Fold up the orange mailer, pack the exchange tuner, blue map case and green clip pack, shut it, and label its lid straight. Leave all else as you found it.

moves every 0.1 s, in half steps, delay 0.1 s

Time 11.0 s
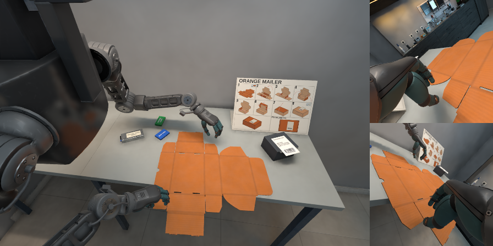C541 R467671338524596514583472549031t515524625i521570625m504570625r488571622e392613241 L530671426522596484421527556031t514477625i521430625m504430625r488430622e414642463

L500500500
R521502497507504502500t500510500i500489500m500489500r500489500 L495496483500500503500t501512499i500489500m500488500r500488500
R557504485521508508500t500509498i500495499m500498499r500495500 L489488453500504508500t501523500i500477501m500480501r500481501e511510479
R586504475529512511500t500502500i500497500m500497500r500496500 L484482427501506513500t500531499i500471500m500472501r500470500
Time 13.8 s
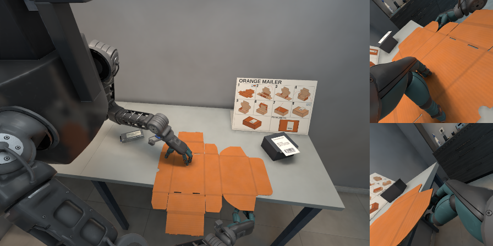C541 R555697342520531593598500479011t515534624i521560626m504560625r488560622e460624279 L484683395489599503405488528096t515510624i521400626m504398625r487396622e390643448

hold
Lm500496501
R499500499
Lm500495500
Lm500495500
hold
Lm500495501
R500498500501498499500 Lm500494501
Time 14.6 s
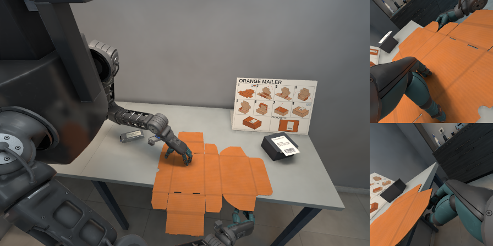C541 R554697342520531593598500479011t515534624i521560626m504560625r488560622e460624279 L484683395489599503405489528096t515510624i521400626m504398625r487396622e390643448

R500472503503492494500
R501442507506486486500
R501428507509480481500 Lm499494500
R498430513511476476500
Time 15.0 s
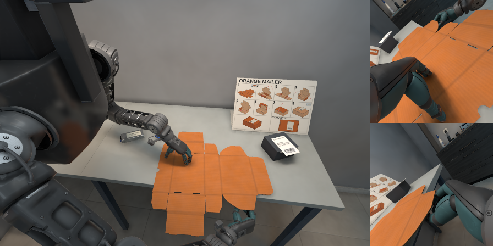C541 R554692343517528594599496484011t515534624i521559626m504560625r488560622e461622276 L484683395489599503405489528096t515510624i521400626m504397626r487396622e390643448

R494434517509474475500 Lm500494500
R489442518507474472500
R488448519504476469500
R484454523500480467500 Lm501495500
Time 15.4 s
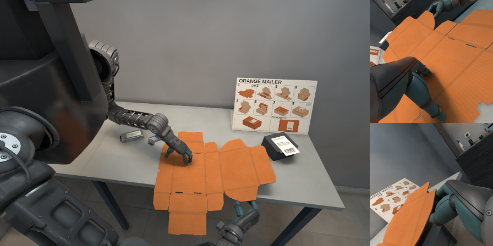C541 R552676346503520598597475502011t514534624i521560626m504560625r488560622e465618276 L484683395489599503404489527096t515510624i521400626m503396625r487396622e390643448

R482458525497480467500
R478462523497482467500t502500501
R475466526496482466500 Lm502496500
R472470526493484466500i500500499
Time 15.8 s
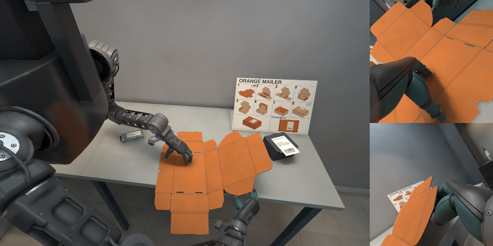C541 R548668351494522597587453516011t514534625i521560626m504560625r488560622e466616276 L484683395489599503404489527096t515510624i521399626m503395625r487396622e390643448

R469474526493484466500 Lm503497500
R468476524493484466500
R465478527493484466500t502499500e507486493 Lm503498501
R465480527493486466500e506484492 Lm503499501
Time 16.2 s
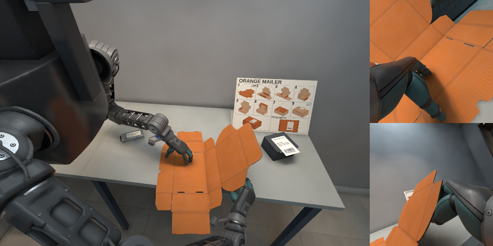C541 R543663355490529595572436527011t515534625i521559625m504560625r488560622e467614275 L484683395489599503404489527096t515510624i521399626m503393625r487396622e390643448

R462482527493486466500 Lm503500501
R458486528493484466500t501499500i500500501 Lm503500501
R456488529493484466500 Lm503501501
R461488528493486466500t501500499
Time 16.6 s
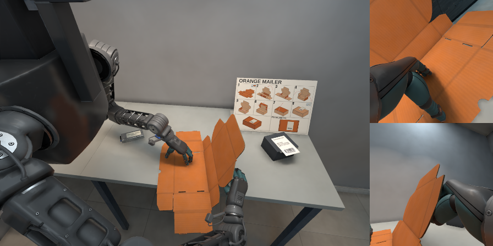C541 R535659360488537592550422538011t515534625i521560625m504560625r488560622e468611273 L484683395489599503404489527096t515510624i521399626m504394625r487396622e390642448

R464492525493486466500 Lm502502501
R465496524493486466500
R464498525491484467500
R462498524491484467500
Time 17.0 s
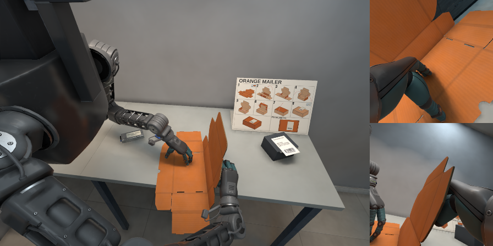C541 R528657366488545589525415546011t516534624i521560626m504560625r488560622e469609272 L484683395489599503404489527096t515510624i521399626m505395625r487396622e390642448

R455504522487486468500 Lm501501501
R448510521483488472500
R444516516478488479500t500502499i500498499m500499499
R451520512476490486500t500506498i500495498m500497499
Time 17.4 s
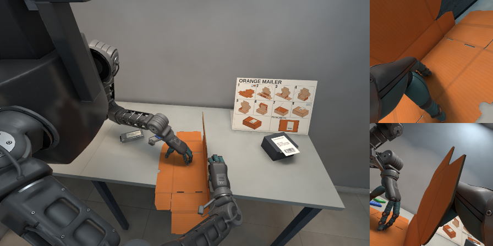C541 R519658371490555583500417555011t516534624i521560626m504560625r488560622e470606269 L484683395489599503404489527096t515510624i521399626m505396625r487396622e390642448

R491506502495498494500t500504499i500496499m500498499
R536486494520504504500t500505499i500496499 Lm500501501
R550484486526508514500t500504499m500499500
R543490482519512523500t499495502i500504501m500502501
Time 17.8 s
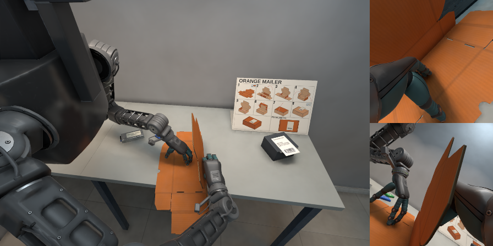C541 R519658372491556583496417555002t516539622i521555624m504558624r488560622e470607271 L484683395489599503404489527096t515510624i521399626m505396625r487396622e390642448

R535496476510514532500i500506502e500508506
R532500473507516534500t499493503e497504497 Lm500502502
R532502473507516534500t500496501i500501500e494506497
R531506474507516534500t500497501
